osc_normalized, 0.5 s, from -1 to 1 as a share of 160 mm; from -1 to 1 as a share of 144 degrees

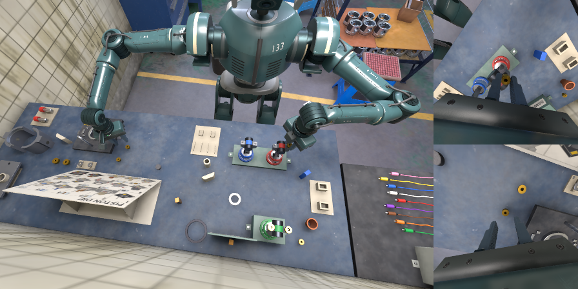R 365 -572 902, -1 -1 -100, 46 -89 0, 36. L 353 165 1001, -1 0 -100, 85 52 -1, 19. Base. Camera 692 -55 1697, -41 -8 -91, -12 99 -4

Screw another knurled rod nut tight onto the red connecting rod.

[0.000, 0.000, 0.000, 0.000, 0.000, 0.000, 0.35, 0.000, -0.002, 0.000, 0.001, 0.000, 0.012, 0.38, 0.000, 0.000, 0.000]
